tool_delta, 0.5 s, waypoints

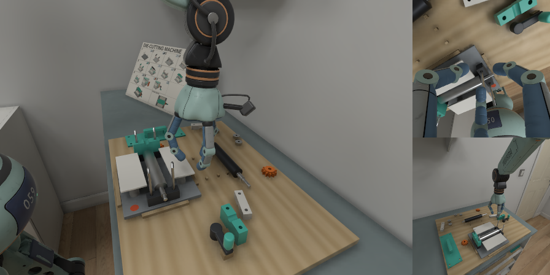R -15 255 374, -7 99 -8, -57 -10 -81, 41, tips 0 -29 147, 25 14 147, -25 14 147. Base. Camera 1237, 1 49 87, 100 -3 0

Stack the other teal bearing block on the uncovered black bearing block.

R601513559486492561499t500500500i500500500m500500500 B500500500
